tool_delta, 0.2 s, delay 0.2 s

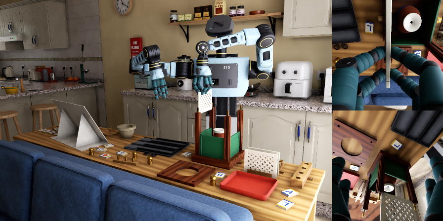R -27 216 1455, 21 98 -2, 10 0 100, 112, tips 19 -66 131, 19 66 131, -19 66 131, -19 -66 131. L 179 206 1449, 0 100 -1, 81 0 -58, 0, tips 18 9 130, 19 -8 131, -19 -8 130, -19 9 130. Base. Camera 556, -1 20 98, 100 2 0

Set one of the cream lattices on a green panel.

R500500500t500500500i500500500r500500500 L500500553500500500499t500490496i501518490m501517492r501482491
